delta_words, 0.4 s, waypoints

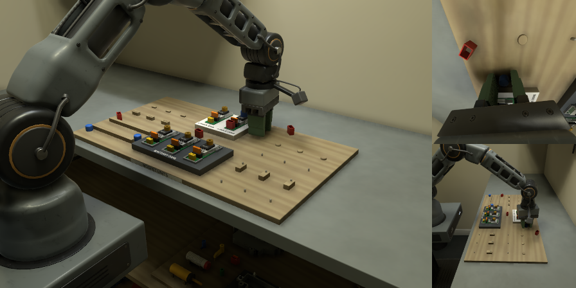R 97 397 919, 0 100 0, -49 0 -87, 27. Base. Camera 426, -1 43 90, 100 2 0

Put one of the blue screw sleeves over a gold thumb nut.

R right 0 tipaway 0 close 13 B500500500
